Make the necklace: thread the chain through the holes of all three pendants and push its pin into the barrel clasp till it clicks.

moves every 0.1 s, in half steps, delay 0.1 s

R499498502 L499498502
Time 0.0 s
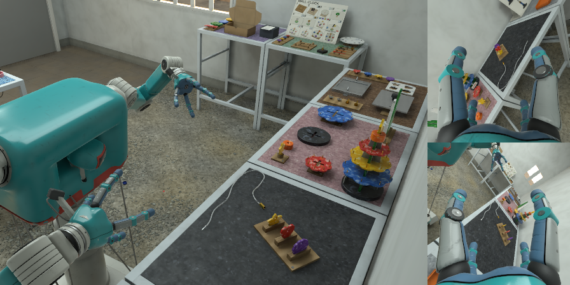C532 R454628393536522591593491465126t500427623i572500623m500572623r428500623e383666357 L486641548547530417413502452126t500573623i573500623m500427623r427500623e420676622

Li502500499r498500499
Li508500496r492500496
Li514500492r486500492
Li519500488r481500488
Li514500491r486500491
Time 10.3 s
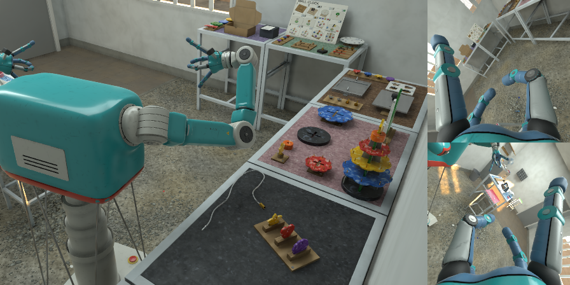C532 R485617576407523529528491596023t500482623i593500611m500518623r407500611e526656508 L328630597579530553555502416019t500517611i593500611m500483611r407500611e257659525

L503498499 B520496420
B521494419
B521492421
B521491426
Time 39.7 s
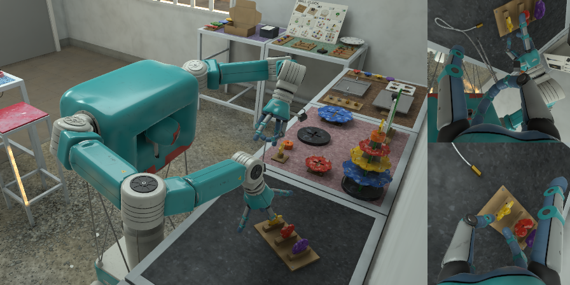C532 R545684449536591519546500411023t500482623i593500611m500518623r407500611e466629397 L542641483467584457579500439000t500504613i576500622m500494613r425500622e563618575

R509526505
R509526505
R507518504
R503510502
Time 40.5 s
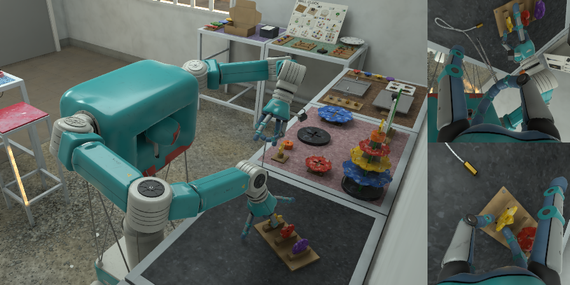C532 R547691449536591519546500411023t500482623i593500611m500518623r407500611e468633400 L542641483467584457579500439000t500504613i576500622m500494613r425500622e563618575

Rt500505500
Rt500505500m500494500
Rt500505500m500494500
Rt500505500m500494500
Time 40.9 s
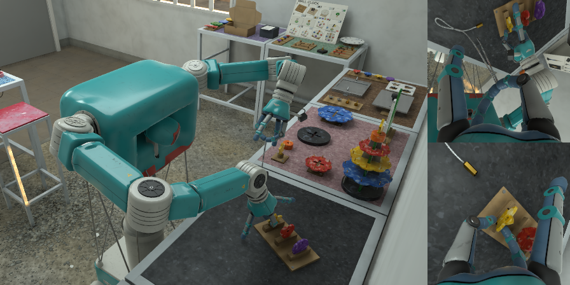C532 R547691449536591519546500411012t500487623i593500611m500513624r407500611e468633400 L542641483467584457579500439000t500504613i576500622m500494613r425500622e563618575

Rt500505500m500494499
Rt500505500m500494499
Rt500505500m500499499
Rt500503498m500494497r498500498
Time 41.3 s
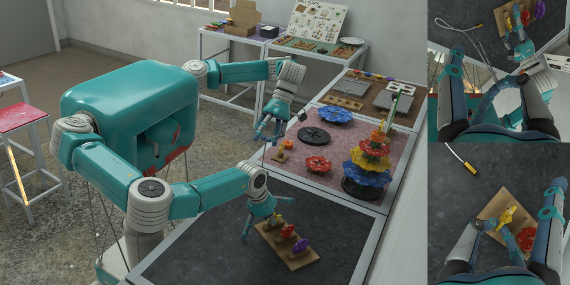C532 R547691449536591519546500411003t500492624i594500611m500509624r406500611e468633400 L542641483467584457579500439000t500504613i576500622m500494613r425500622e563618575

Rt500508494i501500499m500485491r499500499
Rt500513490i498500502m500476484r502500502
Rt500514490i495500504m500476483r504500503
Rt500514491i495500504m500477484r505500504
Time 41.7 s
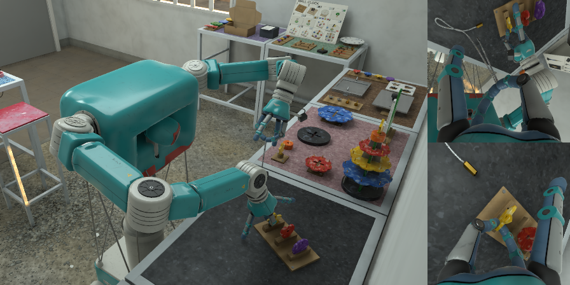C532 R547691449536591519546500411000t500493622i591500613m500507623r409500613e468633400 L542641483467584457579500439000t500504613i576500622m500494613r425500622e563618575

Ri495500504r505500504
Ri496500503r505500503
Rr503500502
Ri498500501r502500501
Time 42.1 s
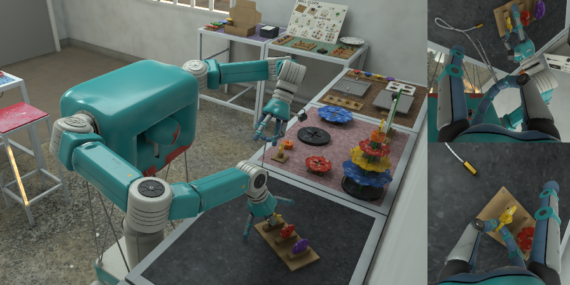C532 R547691449536591519546500411000t500493622i586500617m500507623r415500617e468633400 L542641483467584457579500439000t500504613i576500622m500494613r425500622e563618575

Rr504500502
hold
Ri497500502r504500502
R496496502i496500502r504500502
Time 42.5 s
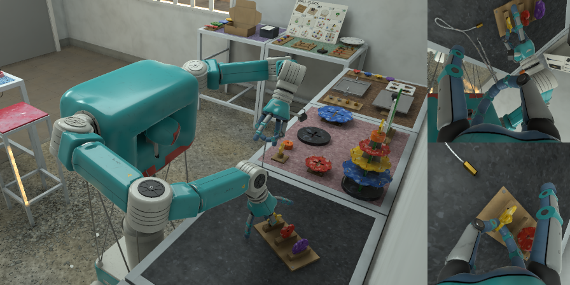C532 R547691449536591519546500411000t500493622i584500618m500507623r419500619e468633400 L542641483467584457579500439000t500504613i576500622m500494613r425500622e563618575

hold
Rr504500502
Ri497500501
Ri496500502
R499494502 L497496501
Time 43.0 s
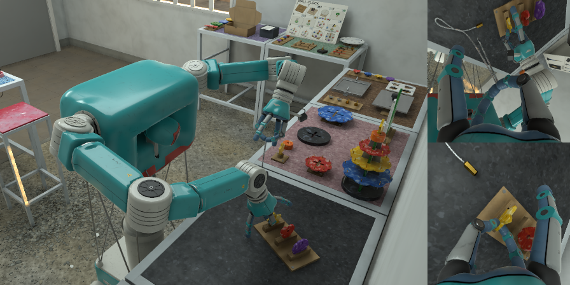C532 R547691449536591519546500411000t500493622i578500621m500507623r424500622e468633400 L542641483467584457579500439000t500504613i576500622m500494613r425500622e563618575

R499490502
R499480502
R497468501 L500494500
R499458502502500501500 L500492500
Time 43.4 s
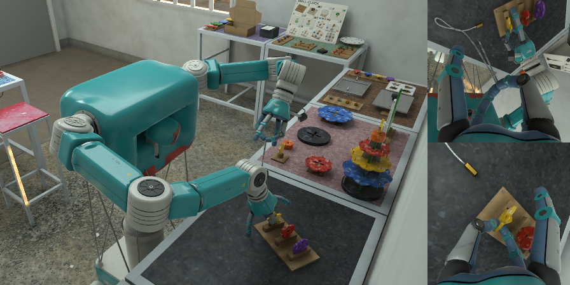C532 R547687450536591519546500411000t500493622i577500622m500507623r424500622e468631399 L542641482467584457579500439000t500504613i576500622m500494613r425500622e563618575

R500452500506502501500 L500492500
R503456499514504504500 L500492500
R506468499522506506500 L501490498
R506478499528508508500 L501490498
